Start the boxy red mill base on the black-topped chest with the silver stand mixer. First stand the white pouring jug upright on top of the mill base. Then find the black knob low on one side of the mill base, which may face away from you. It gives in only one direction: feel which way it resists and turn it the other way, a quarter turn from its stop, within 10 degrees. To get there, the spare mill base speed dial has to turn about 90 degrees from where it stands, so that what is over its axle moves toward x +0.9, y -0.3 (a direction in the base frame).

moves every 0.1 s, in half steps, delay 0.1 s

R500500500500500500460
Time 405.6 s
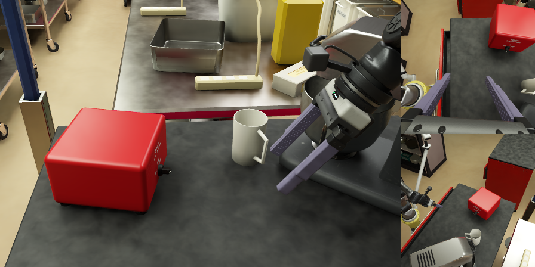C534 R531593362446584501505502600080e552550290

R499504516502506501460
R499510539502516504461
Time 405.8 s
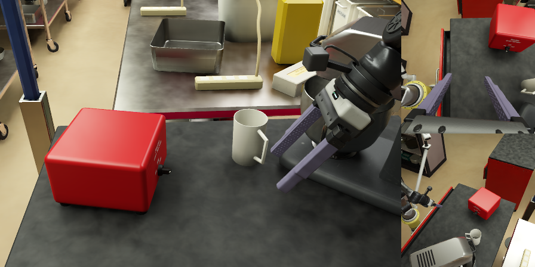C534 R531593363446584503507501600059e552550290

R498516560502526504500
R498518574504532505500
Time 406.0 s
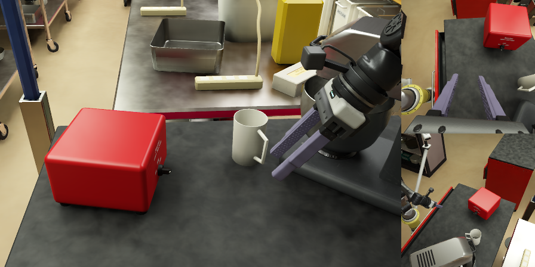C534 R530595370445583508516501599034e552551293

R500518583504532505500
R502518584506534506500
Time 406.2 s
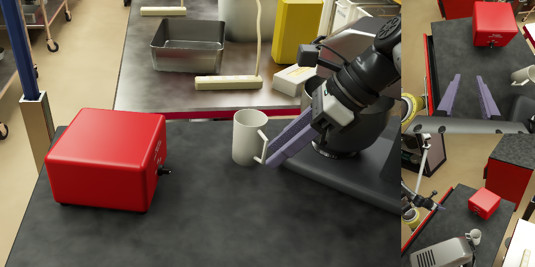C534 R530597379445582516528500596034e553552297

R501518581506534506500
R501518581506534506500
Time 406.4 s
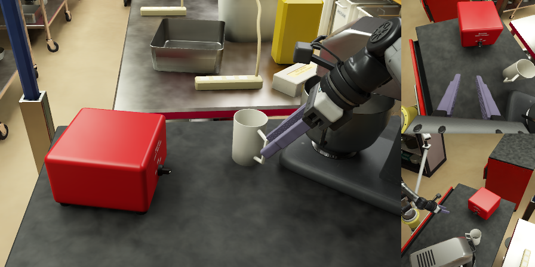C534 R530599388446580525540499591034e553552300

R501518581506534506500
R501516581506534506500
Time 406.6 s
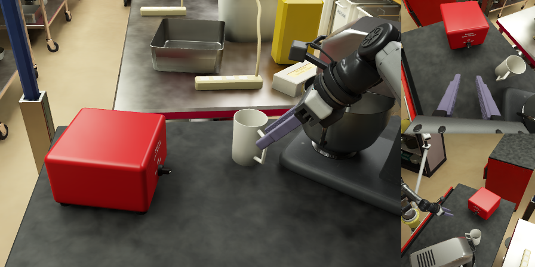C534 R530601397448578533552498585034e553554304

R501520581504534505500
R499522580504534505500
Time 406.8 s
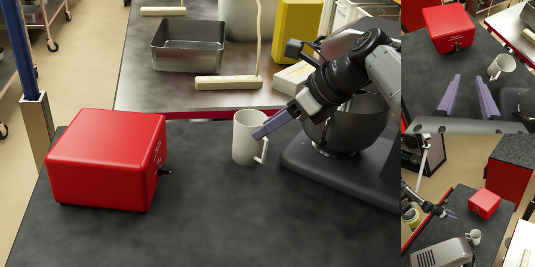C534 R530604408452577543565499576034e553555308

R498524579506534506500
R499526577506534506500
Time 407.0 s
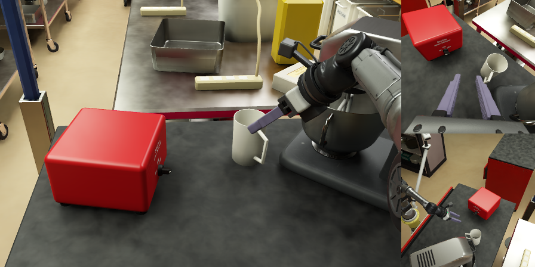C534 R530606415455575548572499569034e552557312

R497528576507534504500
R494532574507534504500
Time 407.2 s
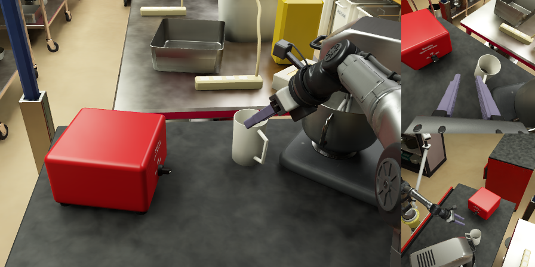C534 R530609423460573555581499559034e551559316

R492534561504530505500
R491530544504524505500
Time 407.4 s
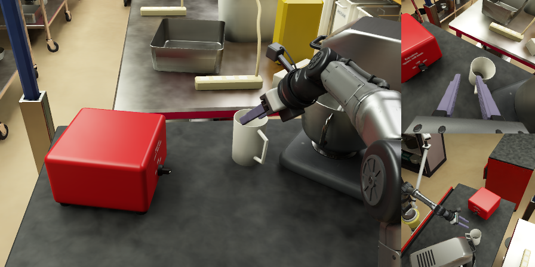C534 R529613430466572560587500549034e550561320

R493520526503514502500
hold
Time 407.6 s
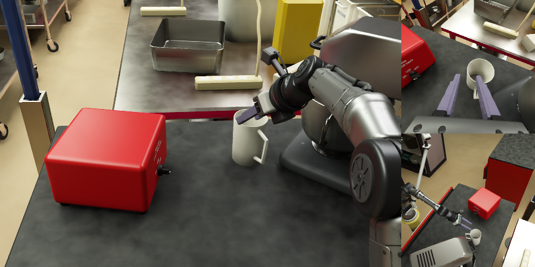C534 R528615433469571563590500544034e549562321

R501502503500502500500
hold
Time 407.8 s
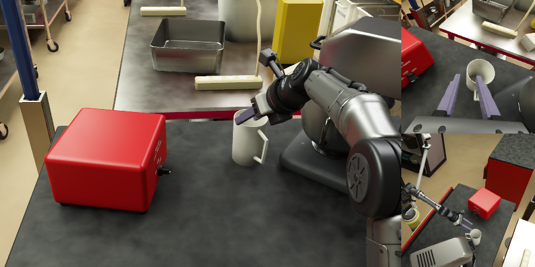C534 R528616434469571564590500543034e549562322

hold
R499500502
R494514513
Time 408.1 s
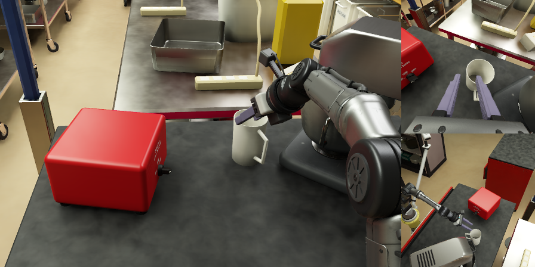C534 R528616434469571564590500543034e548562322

R488530523
R484540533
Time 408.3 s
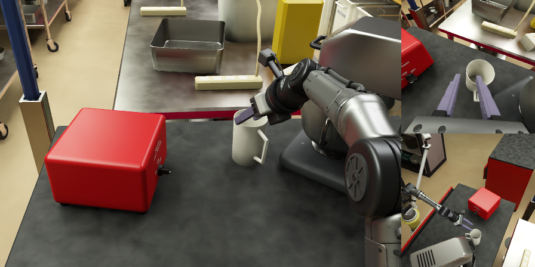C534 R527618436470571564590500543034e548563325

R482540536500500500494
R484534533
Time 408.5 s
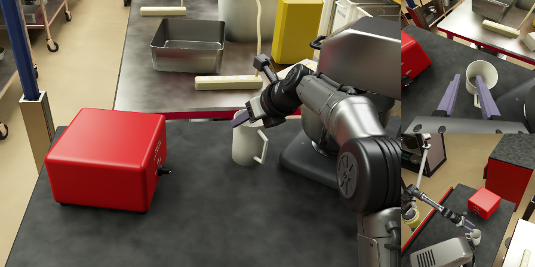C534 R525622440470571563590500543034e547566329

R488526523
R494514513500500500494
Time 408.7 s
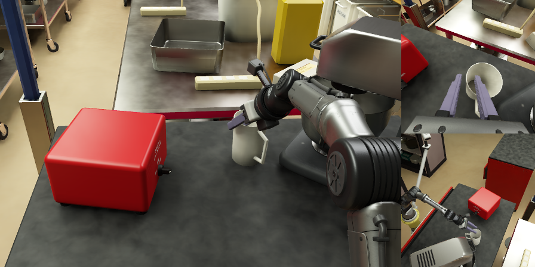C534 R524626443470571563590500543028e546569332

R497506505
R499500502502500501494
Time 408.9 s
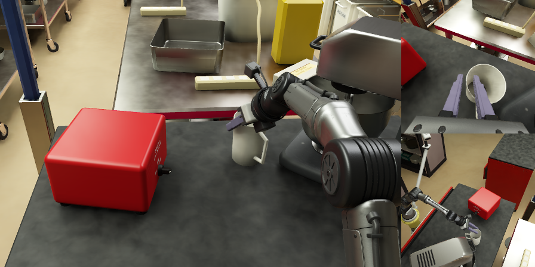C534 R523627444470571563590500543022e546569333

hold
R503500499500500500494
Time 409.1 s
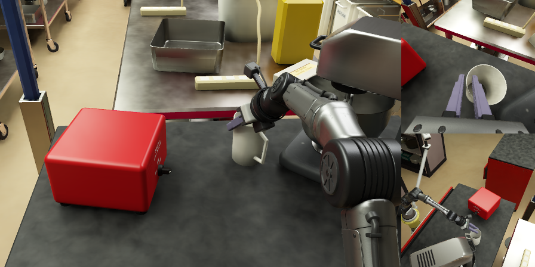C534 R523627444469571564590500543016e546569332

hold
R500500500500500500497
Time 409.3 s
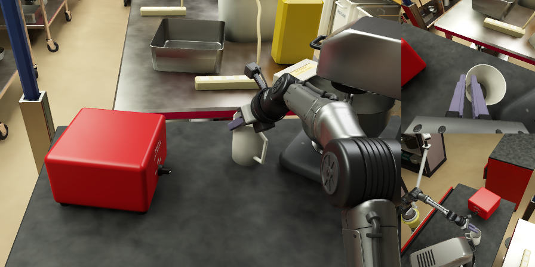C534 R523627444469571564590500543010e546569332

hold
R498498499
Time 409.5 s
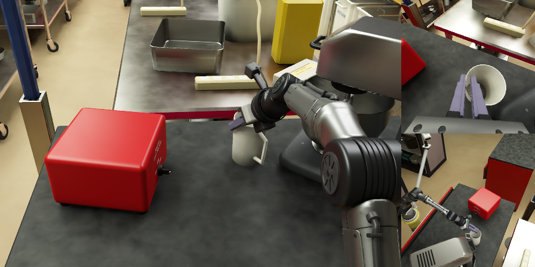C534 R523627444469571564590500543009e546569332

R490480496
R479458492500500500497
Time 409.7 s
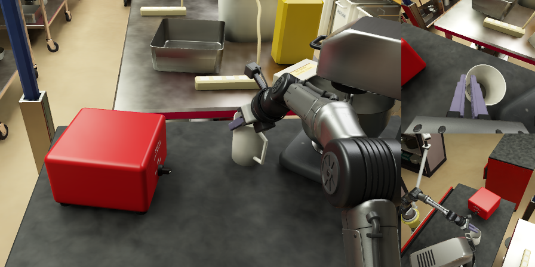C534 R523627444469571563590500543009e546569332

R463432484500494500500
R447418476500488500500
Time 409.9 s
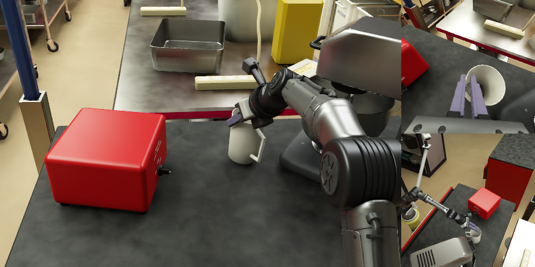C534 R520621443469571563590500544009e545567330

R436416474500484500500
R429420470500482500500
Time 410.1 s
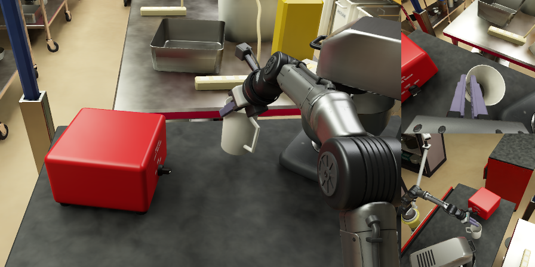C534 R514611440466571562587500549009e543566328

R424424466500482500500
R418428465500482500500
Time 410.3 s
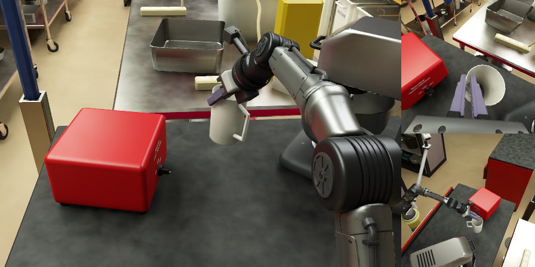C534 R505603436462571559584500554008e540565327

R414438465500482500500
R411446461502482501500
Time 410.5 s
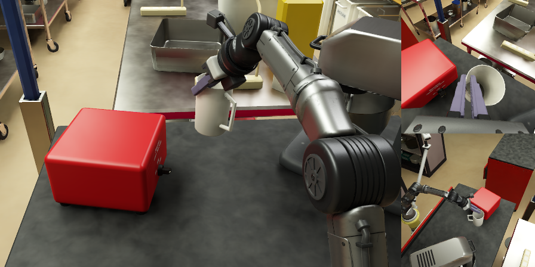C534 R496595432458571556580500560008e537565327

R406456457502482501500
R402462457500482500500
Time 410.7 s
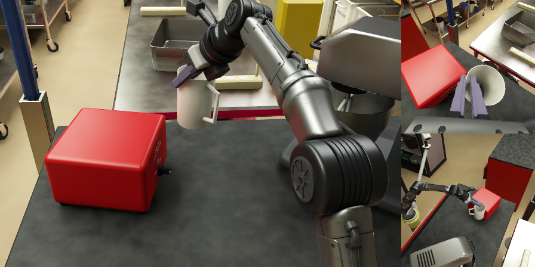C534 R486589428454571554576500565008e534566326

R399476458500482500500
R400486456500482500500
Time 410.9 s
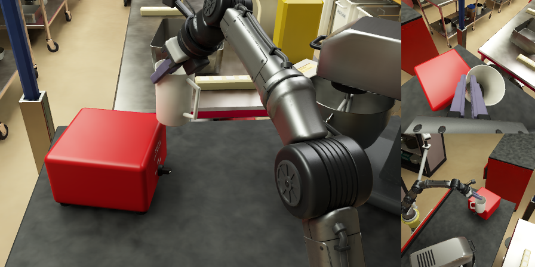C534 R475586423451571550571500570008e529567327

R402498457499484502500
R407508460499484502500
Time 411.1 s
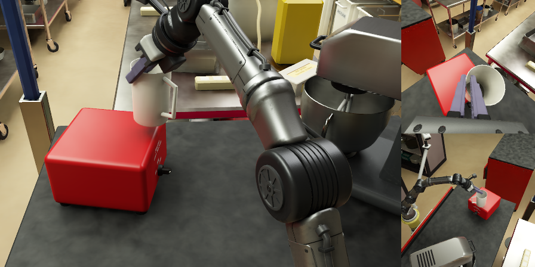C534 R464585418448571547566500575008e524568327

R426510468500488500500
R450510478500492500500
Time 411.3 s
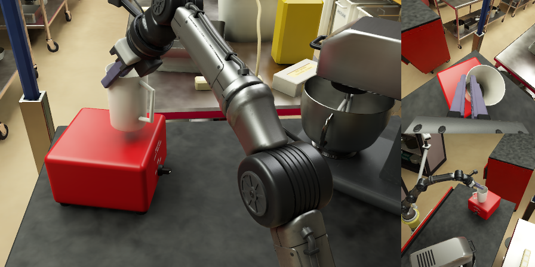C534 R454586414445571543562500578008e520570327

R474506488502494501500
hold
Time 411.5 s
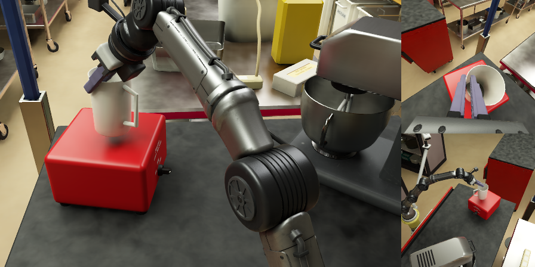C534 R449587411444571542560500580008e519570327

hold
hold
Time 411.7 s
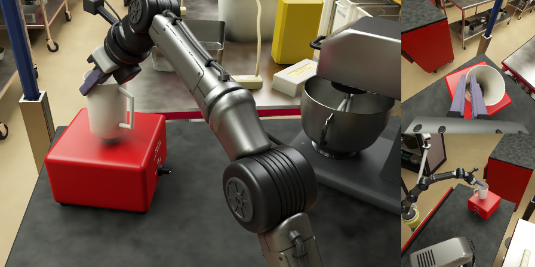C534 R449587411443571542560500580008e519570326

hold
R500512500
R500524500
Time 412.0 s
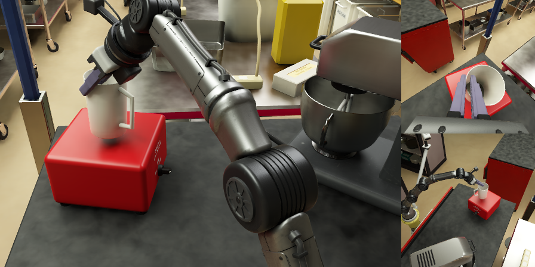C534 R449588411443571542560500580008e520569326

R500526500
R500520500
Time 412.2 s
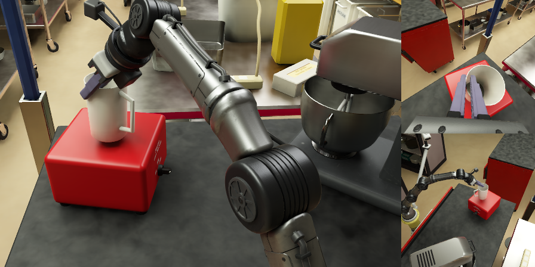C534 R449591411443571542559500580008e520568325

R500512500
hold
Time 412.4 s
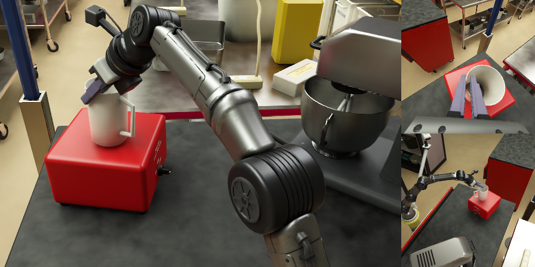C534 R449592411443570542560500580008e521568324

hold
R500504500498500499525
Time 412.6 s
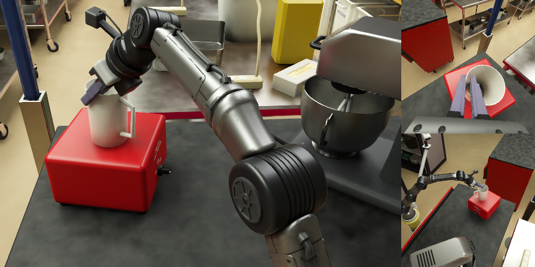C534 R449593411443570542560500580008e521568324

hold
hold
